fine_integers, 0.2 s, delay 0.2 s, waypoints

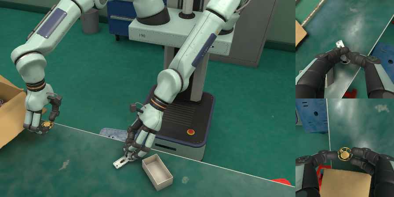R 803 -338 47, 4 -1 -100, 100 -2 4, 33, tips 0 -29 158, 15 26 160, -15 26 161. L 803 -8 37, 53 -36 -76, -75 -62 -23, 0, tips 0 13 175, 15 3 172, -15 -21 178. Camera 1340 233 772, -72 -24 -65, -32 95 0
80284,-33820,4733,22200,21668,353,3283,0,-2926,15846,1517,2597,16041,-1517,2619,16054,80291,-785,3692,25504,-13391,10444,0,0,1306,17463,1517,347,17232,-1517,-2134,17815

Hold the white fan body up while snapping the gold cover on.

80095,-32610,6733,20201,21909,1231,1790,0,-2720,15751,1517,2392,15954,-1517,2396,15998,80604,-144,5692,25601,-12690,10000,0,0,-1050,16277,1517,1319,16668,-1517,590,16698
